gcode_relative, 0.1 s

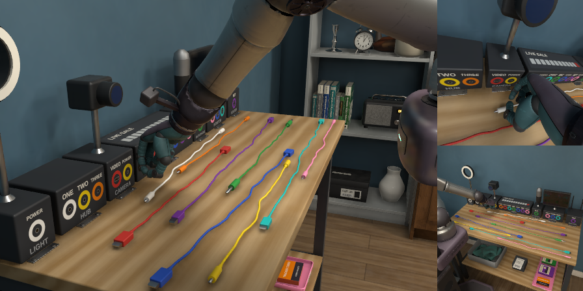R 612 38 843, 15 25 -96, 84 -54 -1, 0, tips 18 37 106, 19 57 108, 6 44 74, -10 40 66, -22 39 60. Base. Camera 184 775 1196, 33 -89 -32, -94 -35 0

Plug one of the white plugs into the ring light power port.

G91 G1 X-0.8 Y-2.5 Z-5.8 A-0.1 B-0.2 C7.3 S0.3
